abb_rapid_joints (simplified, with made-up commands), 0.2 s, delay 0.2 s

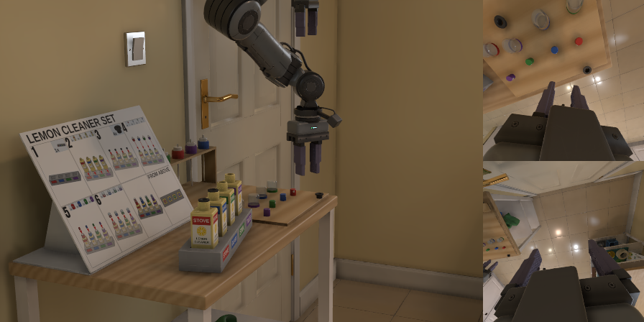R joints -38 111 22 127 -66 3 138, 349 -394 410, 0 0 -100, 0 -100 0, 94. L joints 37 36 -109 110 -48 -55 115, 148 137 97, 0 0 -100, -56 -83 0, 34. Torso joints 760. Base. Camera -477 1834 505, 42 -88 -21, -90 -43 -1
T_ROB_R: MoveAbsJ [-38.0,111.1,22.1,126.6,-66.2,3.0,138.0], v10, fine, tool0;
T_ROB_R: g_MoveTo 94.0;
T_ROB_L: MoveAbsJ [37.5,36.1,-108.6,109.6,-47.8,-55.0,114.8], v10, fine, tool0;
T_ROB_L: g_MoveTo 33.7;
Set_torso [759.9];
Set_base [0.0,0.0,0.0];

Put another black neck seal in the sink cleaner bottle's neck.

T_ROB_R: MoveAbsJ [-37.9,111.0,22.2,126.6,-66.2,3.1,138.0], v10, fine, tool0;
T_ROB_L: MoveAbsJ [33.9,24.5,-108.6,97.5,-46.2,-54.7,113.9], v300, fine, tool0;
Set_base [-0.1,0.2,0.0];
